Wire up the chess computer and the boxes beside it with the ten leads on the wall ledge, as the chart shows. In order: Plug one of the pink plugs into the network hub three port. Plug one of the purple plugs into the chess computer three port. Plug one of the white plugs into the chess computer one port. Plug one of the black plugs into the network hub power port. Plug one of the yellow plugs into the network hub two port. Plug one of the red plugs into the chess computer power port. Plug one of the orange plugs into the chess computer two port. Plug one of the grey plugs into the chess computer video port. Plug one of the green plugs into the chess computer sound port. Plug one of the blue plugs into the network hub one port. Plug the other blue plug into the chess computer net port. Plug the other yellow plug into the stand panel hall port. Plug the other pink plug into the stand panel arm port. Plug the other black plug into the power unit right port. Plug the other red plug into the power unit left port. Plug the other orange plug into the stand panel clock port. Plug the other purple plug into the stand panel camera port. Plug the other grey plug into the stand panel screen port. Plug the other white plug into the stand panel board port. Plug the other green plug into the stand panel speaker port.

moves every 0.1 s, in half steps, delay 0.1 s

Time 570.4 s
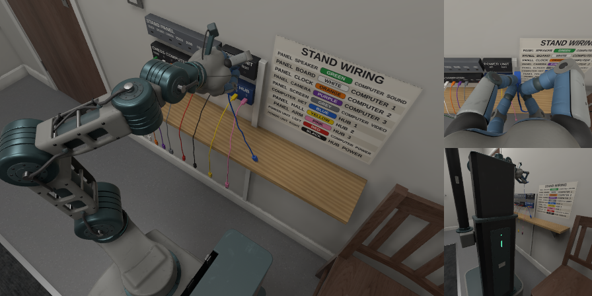C553 R504625412552546572539563433009t500486658i521500625m500514660r485500660e412610330

R419578552494502502500
R433596569493502504500
R443608581493500504500
R457612588493500501500
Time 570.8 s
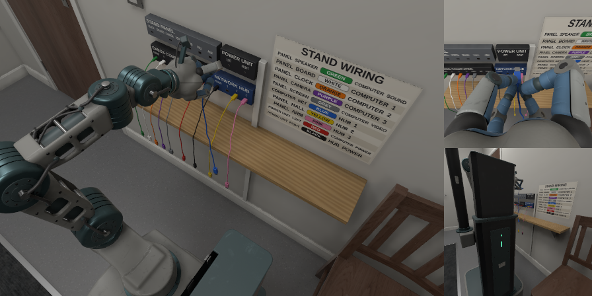C553 R489644425551550570537561430009t500486658i521500625m500514660r485500660e413609322

R471612587493502501500
R493612576494502502500
R513612562494500502500
R528612552494500502500
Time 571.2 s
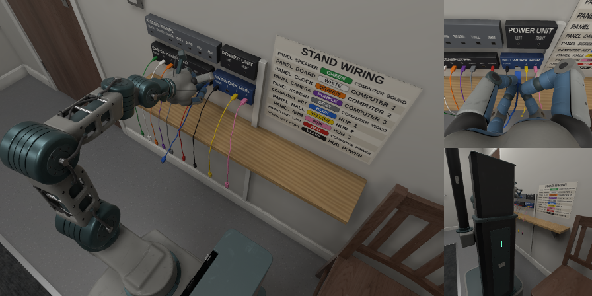C553 R487668441551554567536558427009t500486658i521500625m500514660r485500660e423609337

R533606548495500504500
R534594547495500504500
R534578544
R533556543498500501500
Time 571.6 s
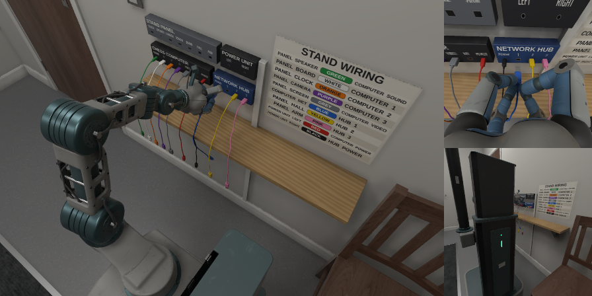C553 R493688451550557565535555424009t500486658i521500625m500514660r485500660e432613355

R528534534
R519514520
R511502509
hold
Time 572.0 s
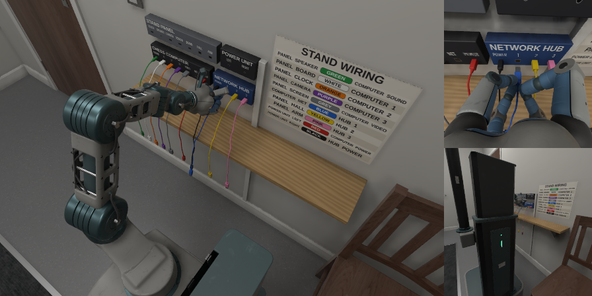C553 R498692456550558565535555424009t500486658i521500625m500514660r485500660e436615361

hold
R503500500
hold
hold
